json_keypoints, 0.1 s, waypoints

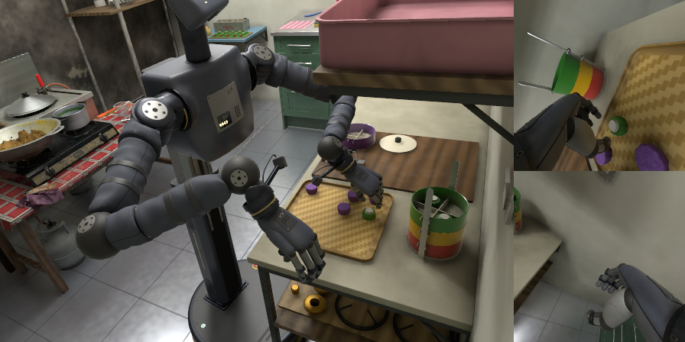R 539 -295 245, 0 0 -100, 100 0 0, 47, tips 15 16 124, 21 78 125, 4 79 125, -12 79 122, -28 81 109. L 498 160 62, 8 36 -93, -98 21 0, 24, tips 15 -20 124, 15 -74 125, 6 -43 74, -9 -40 66, -21 -39 59. Base. Camera 858 -731 833, -56 62 -55, 79 60 -14
{"right": {"points": [538.8, -294.6, 365.3, 505.1, -294.7, 245.3, 572.5, -294.6, 245.3], "thumb": [15.2, 15.9, 124.1], "index": [21.0, 78.0, 125.2], "middle": [4.0, 78.6, 125.1], "ring": [-12.4, 79.2, 121.7], "little": [-27.5, 80.7, 109.4]}, "left": {"points": [488.9, 116.7, 173.0, 477.1, 164.6, 61.4, 519.8, 155.5, 61.6], "thumb": [14.5, -19.9, 124.2], "index": [14.9, -74.0, 125.3], "middle": [6.4, -43.1, 73.7], "ring": [-9.5, -39.9, 66.1], "little": [-21.0, -39.2, 59.2]}, "base": [0.0, 0.0, 0.000]}

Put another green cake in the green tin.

{"right": {"points": [538.8, -295.4, 365.5, 505.3, -295.4, 245.5, 572.2, -295.4, 245.5], "thumb": [15.3, 15.6, 124.1], "index": [21.0, 78.1, 125.2], "middle": [4.1, 78.6, 124.9], "ring": [-12.5, 79.0, 121.7], "little": [-27.5, 80.6, 109.4]}, "left": {"points": [488.6, 116.8, 149.1, 473.3, 165.4, 37.5, 522.7, 154.9, 37.6], "thumb": [14.6, -15.0, 124.2], "index": [14.9, -77.9, 125.3], "middle": [6.4, -43.3, 72.9], "ring": [-9.5, -39.9, 66.2], "little": [-20.9, -39.2, 59.3]}, "base": [0.3, 0.0, 0.000]}
